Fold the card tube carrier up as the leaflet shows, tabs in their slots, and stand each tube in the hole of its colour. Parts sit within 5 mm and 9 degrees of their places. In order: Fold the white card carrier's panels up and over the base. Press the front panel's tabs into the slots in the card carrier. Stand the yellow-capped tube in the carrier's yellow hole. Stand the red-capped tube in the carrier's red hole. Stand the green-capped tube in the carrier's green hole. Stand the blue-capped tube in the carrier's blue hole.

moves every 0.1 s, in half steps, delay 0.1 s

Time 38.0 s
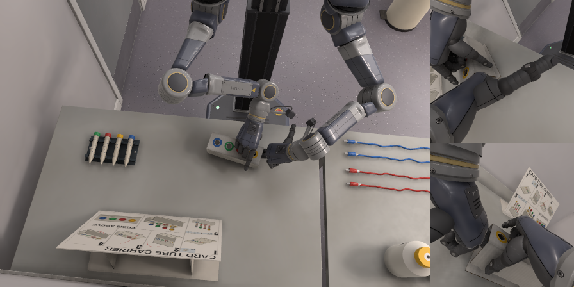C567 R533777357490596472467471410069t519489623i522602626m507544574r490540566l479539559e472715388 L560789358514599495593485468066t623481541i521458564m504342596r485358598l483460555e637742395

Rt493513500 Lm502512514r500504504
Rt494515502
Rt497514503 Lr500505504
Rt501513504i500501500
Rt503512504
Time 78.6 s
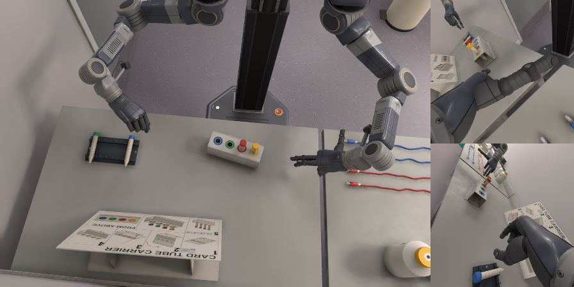C567 R437759375510595470582475449015t515525624i515569626m506543574r490540566l479540559e429731473 L597777348507600498595493469064t623481541i521458564m504347602r484364602l483460555e652735404

R419506521478482520500e500500497
R419506521478482520500e498498493
R421508519476482522500e495496490
R422512518478482523500e495494488
R425518518478482523500e494496482
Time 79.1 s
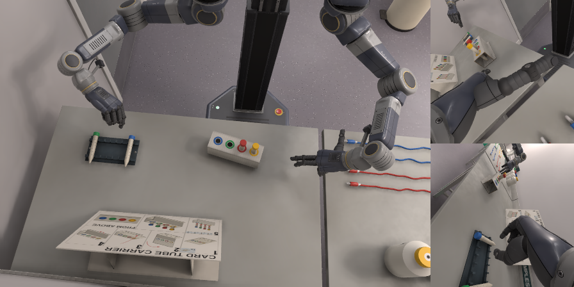C567 R414761379499587450594483469015t515525624i515569626m506543574r490540566l479540559e429731473 L597777348507600498595493469064t623481541i521458564m504347602r484364602l483460555e652735404

R430530517478482520500e497500479
R439546516478482520500
R453552512482484519500
R468544510486488514500
R482528506491492511500
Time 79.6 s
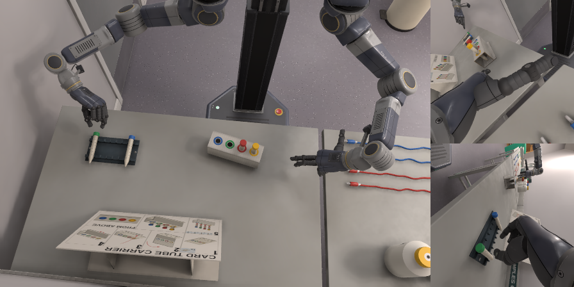C567 R396770383494574433599496487015t515525624i515569626m506543574r490540566l479540559e428732467 L597777348507600498595493469064t623481541i521458564m504347602r484364602l483460555e652735404

hold
R502500501499500502500
hold
hold
R501512496
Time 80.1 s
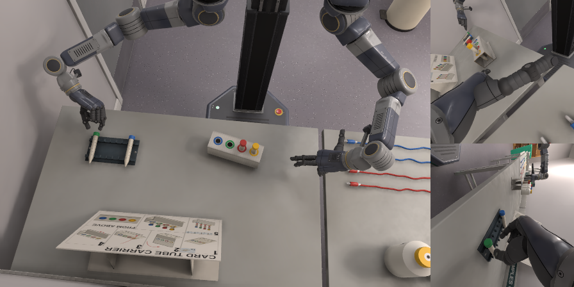C567 R394774383494571430600500491015t515525624i515569626m506543574r490540566l479540559e428733465 L597777348507600498595493469064t623481541i521458564m504347602r484364602l483460555e652735404

R501524490500502500500
R501530490
R501528493
R501524496
R503520500
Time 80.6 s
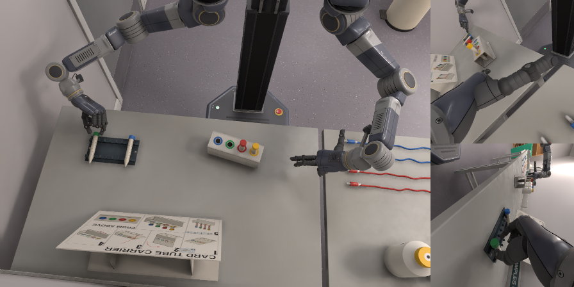C567 R393780381493571430599500490015t515525624i515569626m506543574r490540566l479540559e429735462 L597777348507600498595493469064t623481541i521458564m504347602r484364602l483460555e652735404

R503512503
hold
hold
Rt500504500i500495500
Rt500505500i500494500
Rt500505500i500494500
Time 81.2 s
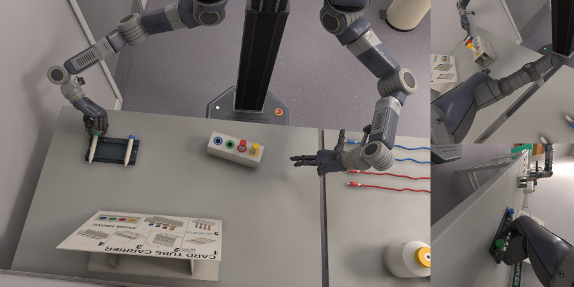C567 R393784381493571430599500490014t515526624i515568626m506543574r490540566l479540559e430736461 L597777348507600498595493469064t623481541i521458564m504347602r484364602l483460555e652735404

Rt499504500i500494500
Rt500502499i501496499
Rt500508498i501491497m500500498r500500498l500500499
Rt501514496i502487495m500500497r500500497l500500497
Rt502515495i502487495m500500497r500500497
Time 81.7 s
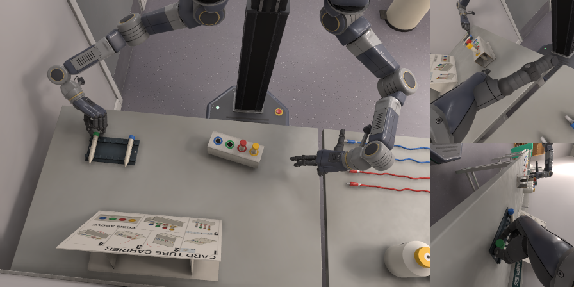C567 R393783381493571430599500490008t515529624i516562626m506544574r490540566l479540559e429736461 L597777348507600498595493469064t623481541i521458564m504347602r484364602l483460555e652735404

Rt502516495i502486495m500500497r500500497l501500498
Ri502486496m500500497r500500497l501501498
Rt501514496m500500497r500500497l501501498
Rm500500497r500500497l500500498
R502492501m500500497r500500497l500500498
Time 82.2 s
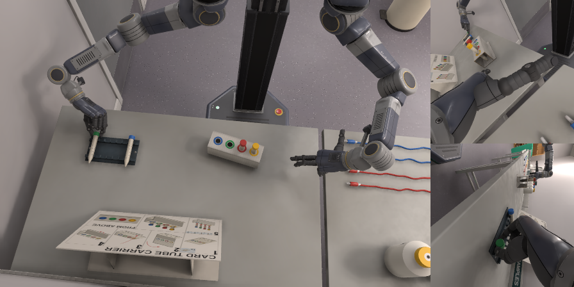C567 R393783381493571430599500490007t515530624i515562626m507544569r490540561l479541555e429736461 L597777348507600498595493469064t623481541i521458564m504347602r484364602l483460555e652735404

R504468501504504498500e494484510
R511442499508506494500m500500497r500501498l500501498e493478518
R537428500513510488500e497486531
R562428501517516483500e502494544
R584440500522518480500m500501498r499501499l500501499e507498545
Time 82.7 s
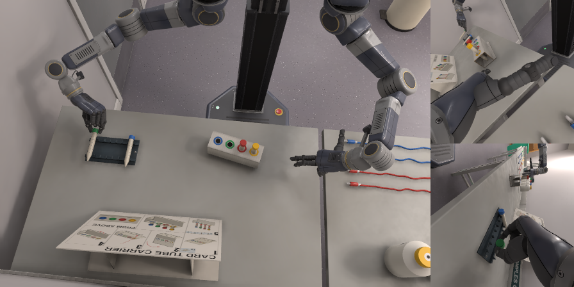C567 R397773380493575435599496485007t515530624i515562626m507544564r491541558l479541552e428733466 L597777348507600498595493469064t623481541i521458564m504347602r484364602l483460555e652735404

R595454499524518478500e509504536
R598462496524518478500e507502529
R596464495522520477500r500501499e505498522
R595464494524520475500e501494514
R592464494524518475500e498490506
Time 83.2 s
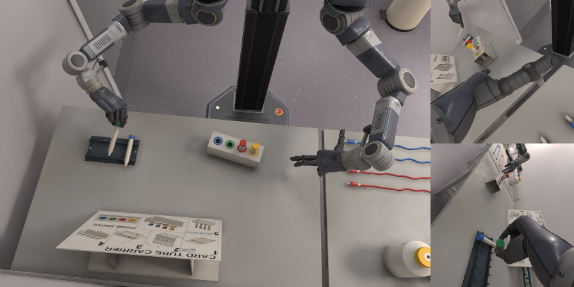C567 R421761380499589453592483465008t515530624i515562626m507545562r490542556l478542551e430733476 L597777348507600498595493469064t623481541i521458564m504347602r484364602l483460555e652734404

R589466491524518478500e494488500
R587466490524520478500e492484494
R587468487524520478500e491482489
R583468486522520477500e489480482
R580468486524520475500e487478478
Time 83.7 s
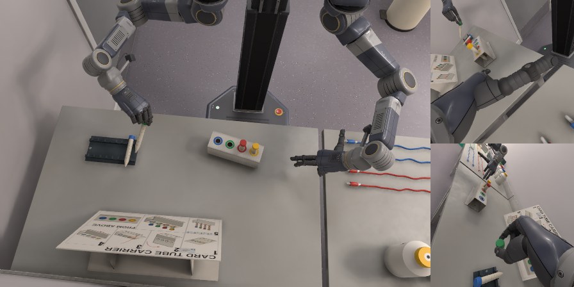C567 R446753378512596474580475445008t515530624i515562626m507545562r490542556l478542551e429729476 L597777348507600498595493469064t623481541i521458564m504347602r484364602l483460555e652734404

R580470486525520477500e487476476
R578472485524520478500e488474471
R575474482524518478500e487474468
R572476483522520477500e490476463
R572478483524520478500e489474467
